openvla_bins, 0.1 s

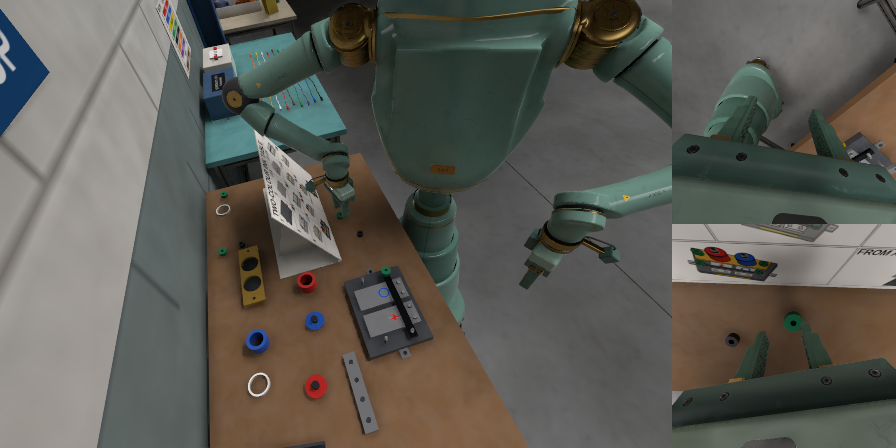R 17 -48 1029, 10 65 76, -51 -62 59, 41. L 455 112 722, 10 64 76, -72 57 -39, 66. Base. Camera 806, -10 -65 -76

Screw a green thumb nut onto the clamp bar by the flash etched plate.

127 128 132 128 128 128 94 128 128 128 128 128 128 152 128 128 128
